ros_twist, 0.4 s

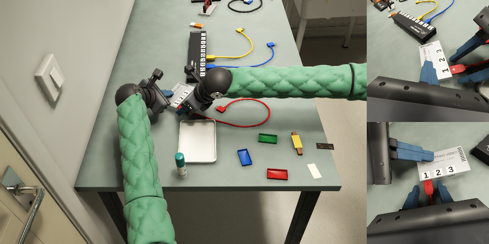R 952 -181 825, 61 21 -77, 33 -94 0, 44. L 1023 -171 843, 28 -77 -57, -91 -2 -41, 0. Camera 283 227 1580, 59 -35 -73, -59 -80 -9

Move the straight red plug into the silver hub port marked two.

right_twist: {linear: {x: 0.001, y: 0.002, z: -0.009}, angular: {x: 0.00, y: 0.00, z: 0.00}}
right_gripper: {position: 0.044}
left_twist: {linear: {x: -0.002, y: 0.003, z: -0.024}, angular: {x: -0.02, y: 0.01, z: 0.00}}
left_gripper: {position: 0.000}
